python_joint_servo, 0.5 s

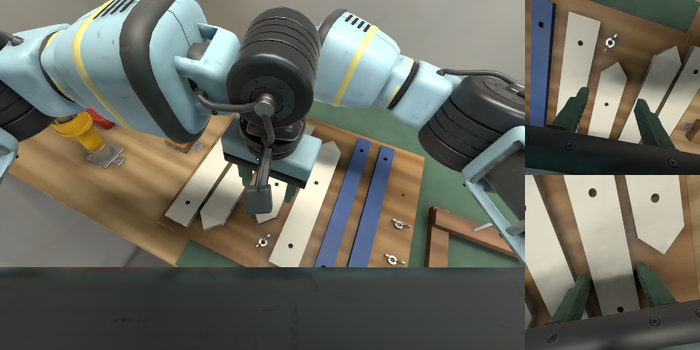R joints 107 8 -79 70 -95 95 -92, 543 -5 825, -16 7 -98, 45 89 -1, 62. L joints 117 12 -82 115 -90 99 -100, 368 -9 911, -1 1 -100, 38 92 1, 61. Torso joints 361. Base. Head 0 60. Camera 197 0 1245, 50 0 -87, 0 -100 0
right.servo_j([1.866, 0.142, -1.385, 1.217, -1.666, 1.652, -1.610])
right.gripper.move(0.062)
left.servo_j([2.037, 0.211, -1.428, 1.999, -1.566, 1.722, -1.753])
left.gripper.move(0.061)
torso.move(0.361)
base.move(0.000, 0.000, 0.000)
head.move(0.001, 1.049)

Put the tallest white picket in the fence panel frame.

right.servo_j([1.866, 0.144, -1.385, 1.220, -1.667, 1.650, -1.601])
right.gripper.move(0.039)
